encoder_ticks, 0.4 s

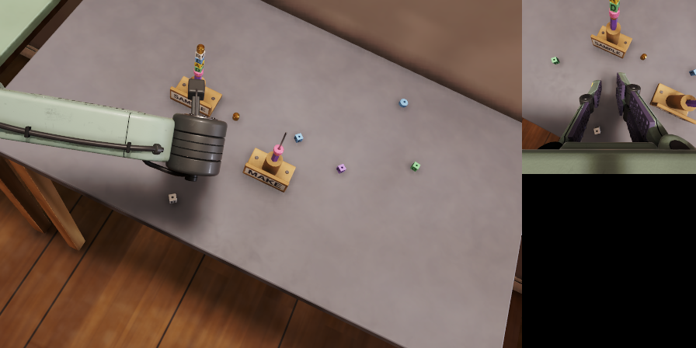R joints -17 109 89 109 -76 -88 84, 718 -285 95, 54 3 -84, 5 -100 -1, 24. Torso joints 589. Camera 310 -287 818, 42 -15 -89, 2 -98 17
1852,3286,3062,3293,1189,1045,3002,24,589

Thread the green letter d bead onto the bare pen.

1760,3290,3116,3349,1303,1036,2858,24,590
